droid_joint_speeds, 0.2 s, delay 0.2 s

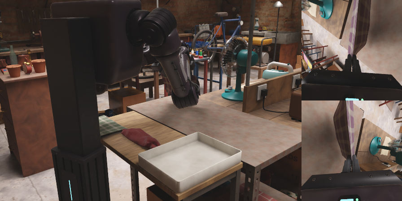R joints 26 7 -27 96 -7 -84 -54, 628 -79 175, 58 -1 -81, 81 -2 58, 3. L joints 26 -1 -30 93 40 -82 -101, 633 76 177, 59 -2 -81, -81 2 -59, 3. Torso joints 821. Base. Camera -721 -721 526, 79 53 -30, 55 -84 -3

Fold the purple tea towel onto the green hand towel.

[0.00, 0.00, 0.00, 0.01, 0.00, 0.00, 0.00, 0.95, 0.00, 0.01, -0.02, 0.00, 0.01, 0.00, 0.01, 0.98, 0.000, 0.000, 0.000, 0.00]
